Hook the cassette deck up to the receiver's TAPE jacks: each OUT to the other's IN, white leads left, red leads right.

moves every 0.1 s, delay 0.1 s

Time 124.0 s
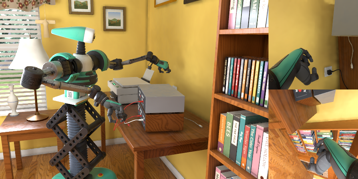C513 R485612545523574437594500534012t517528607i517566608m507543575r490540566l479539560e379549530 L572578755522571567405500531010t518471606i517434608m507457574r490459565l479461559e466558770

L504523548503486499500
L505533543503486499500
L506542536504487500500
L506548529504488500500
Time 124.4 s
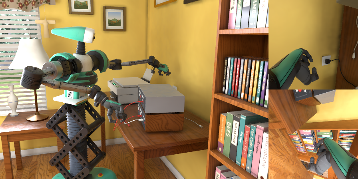C513 R485612545523574437594500534012t517528607i517566608m507543575r490540566l479539560e379549530 L574592775507568573401500510010t518471606i517434608m507457574r490459565l479461559e466562769

L507552522503488500500
L507554516502489500500
L507556509502490500500
L507557503502491499500
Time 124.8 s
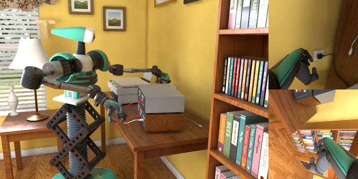C513 R485612545523574437594500534012t517528607i517566608m507543575r490540566l479539560e379549530 L576614781496565576400499495010t518471606i517434608m507457574r490459565l479461559e470574762

L507557497501492499500
L508556492501493500500
L507554490501494500500
L507551489500495500500
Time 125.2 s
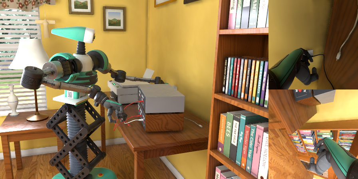C513 R485613545523574437594500534012t517528607i517566608m507543575r490540566l479539560e379549530 L578636779488564576401499485010t518471606i517434608m507457574r490459565l479461559e476586750

L505543491500497499500
L504534492500498499500
L503523495
L502515496
